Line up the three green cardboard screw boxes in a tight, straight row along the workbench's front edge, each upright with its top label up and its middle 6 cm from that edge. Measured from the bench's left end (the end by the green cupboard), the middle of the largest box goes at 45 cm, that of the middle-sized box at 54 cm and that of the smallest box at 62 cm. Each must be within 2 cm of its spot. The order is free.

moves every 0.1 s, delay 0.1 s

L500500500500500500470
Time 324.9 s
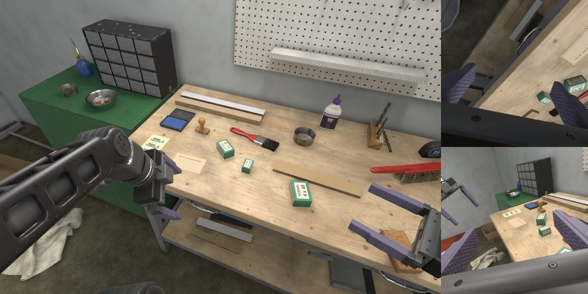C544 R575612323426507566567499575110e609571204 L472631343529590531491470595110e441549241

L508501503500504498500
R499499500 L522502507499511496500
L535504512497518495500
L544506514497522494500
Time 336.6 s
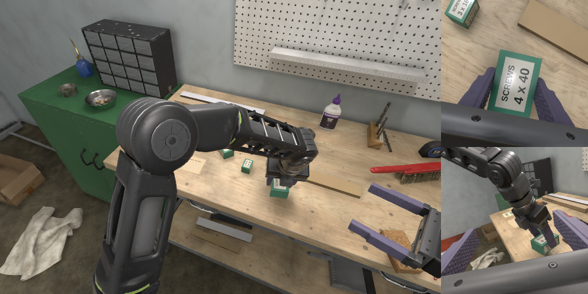C544 R574612323426507566567499575110e608571203 L543659373506594534599500483055e471553314

L452498506500507500500
L452498506500506500500
L451499506500506500500
L452501506500506501500
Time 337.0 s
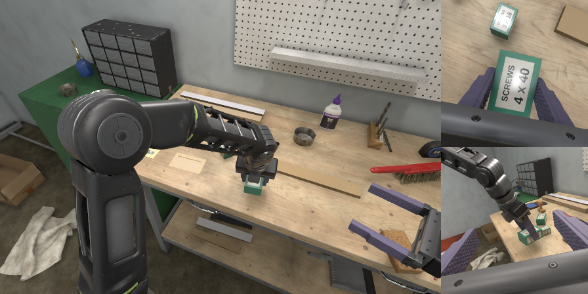C544 R575612323426507566567499575110e608571203 L522658376510594533597499474055e457549308

L452503507500506501500
L454505506500506500500
L459509505500506500500
L466512504500505500500
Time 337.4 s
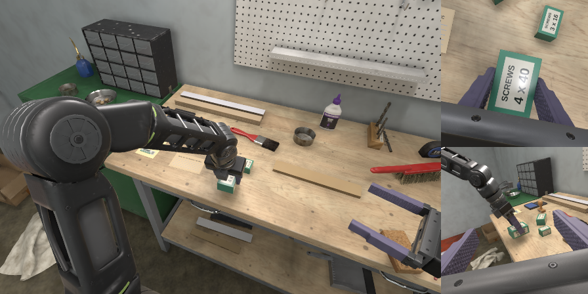C544 R575612323426507566567499575110e609571204 L502661379513594532594500465055e448548304

L478514502500503500500
L489514501
L496509500501501501500
L498505499501501500515
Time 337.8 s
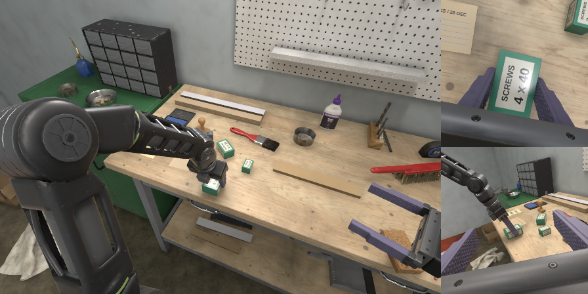C544 R575612323426507566567499575110e609571204 L494667380514594532592500461055e447550306

hold
hold
hold
hold
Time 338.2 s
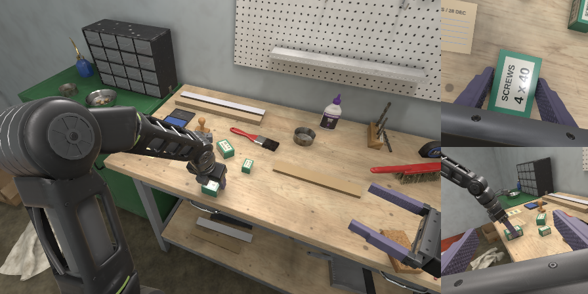C544 R575612323426507566567499575110e609571204 L494668380514594532592500460070e447550306

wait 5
L500499499
hold
hold
hold
L500487501500499500500
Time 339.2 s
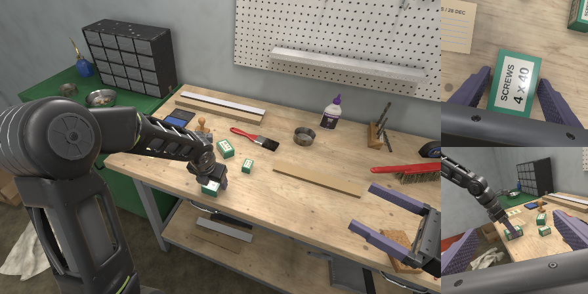C544 R575612323426507566567499575110e608571204 L494668380514594532592500460070e447550306

L501475505500497500500
L504471514500489500500
L508473525500480500500
L511479533501475500500
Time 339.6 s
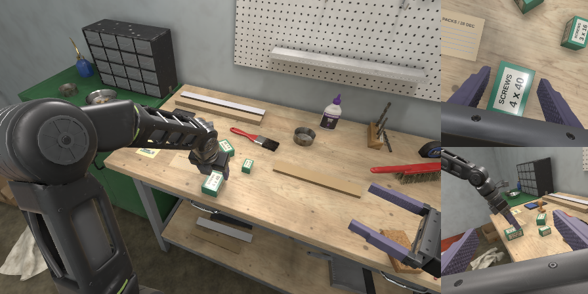C544 R575612323426507567567499575110e609571204 L496657387509594534597500476070e448549305

L512486537501474501500
L512491539501475501500e525515530
L512493539502475500500
L511496538502475500500
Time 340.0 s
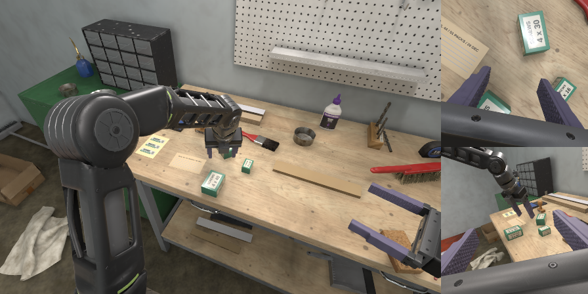C544 R575612323426507567567499574110e608571203 L502652406492593535598500520070e459555317

L511498536502477500500
L509501529502481500500
L505502521501486500500
L502501511501492500500
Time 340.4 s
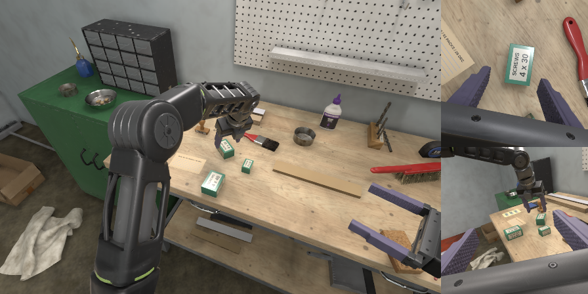C544 R574612323426507567567499574110e608571203 L506653417484593533590501543070e471564327

hold
L499499500
hold
L499501501
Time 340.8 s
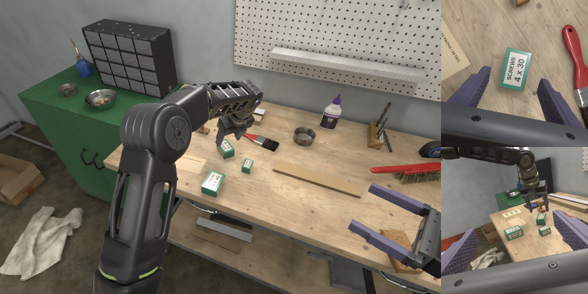C544 R574612323426507566567499575110e608571203 L506653418483593533589500546070e472565328

L498511504501501500500
L496522508
L495527510500501499500
L495525510500501499481
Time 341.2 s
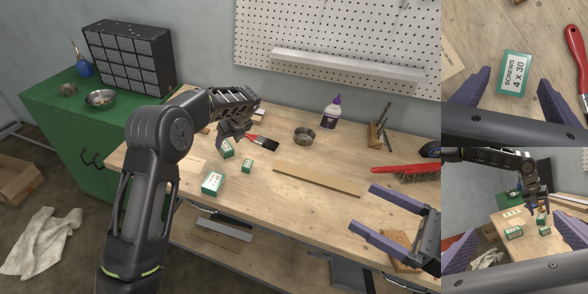C544 R574612323426507567567499575110e608571203 L505661421483593534589500545070e473569331

L496520507
L497513504
L497506502
hold
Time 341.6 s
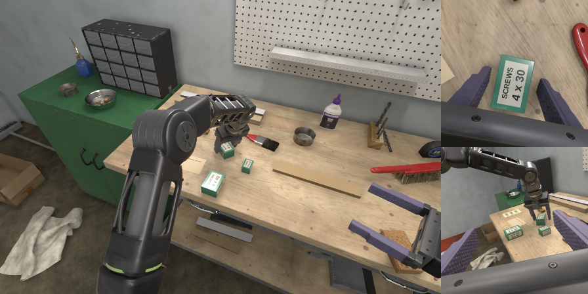C544 R574612323426507567567499575110e608571203 L504668423484593534590500544060e474572333

hold
L500499499501500500489
hold
L500499499500500500500
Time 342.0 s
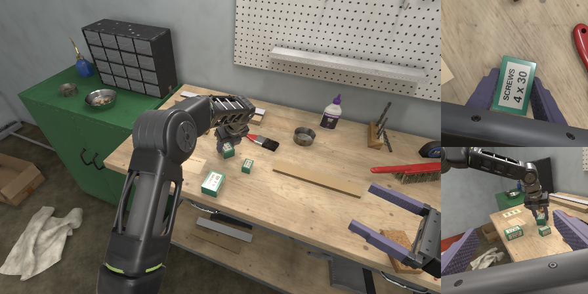C544 R574612323426507566567499575110e608571203 L504668423484592534590499544044e474572333

hold
L499498499500500500495
L499491500
L499483500
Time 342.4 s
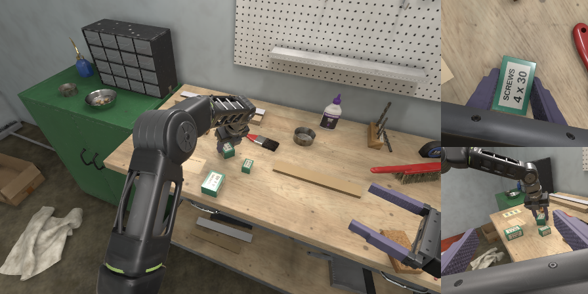C544 R574612323426507566567499575110e608571203 L504667423483593534590500544044e474572333

L499476499
L499474498
L499483499
L499494499
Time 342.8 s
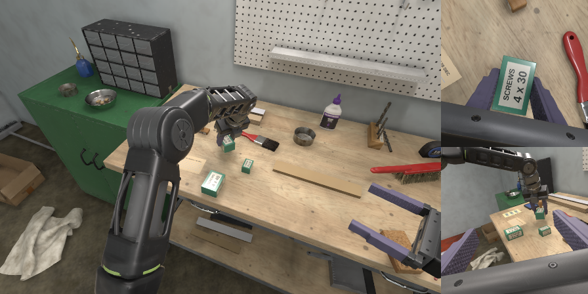C544 R574612323426507566567499575110e608571203 L504658423484593534590500544044e473569331

hold
hold
L502495489500505500504
L505492477500511500500
L506491467500514500500
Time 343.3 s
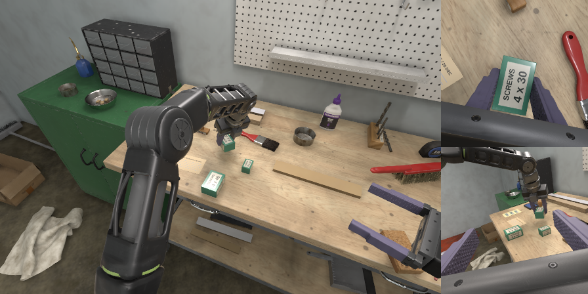C544 R574612323426507566567500575110e608571203 L504657420485592535592500539044e470565327

L507492463500516500500
L507493462499517500500
L507494462499517500500
L508496461499516500500
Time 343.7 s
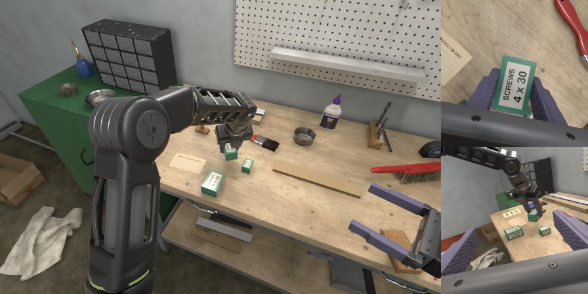C544 R574612323426507566567499575110e608571203 L508654403496592538599500512044e462555317

L508498460499517500500
L507500461500517500500
L507502461500517500500
L507507462499517500500
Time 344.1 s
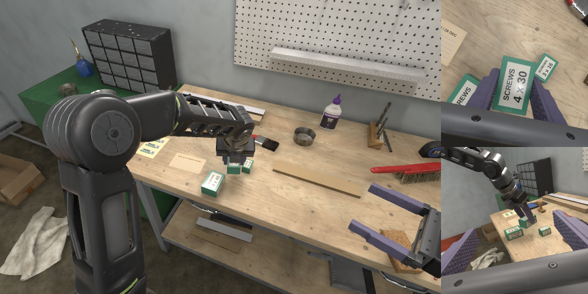C544 R575612323426507566567499575110e608571203 L512654387504592538599500489044e456549308

L507513465499516500500
L506519472499515500500
L504522479500513500500
L502521487500509500500
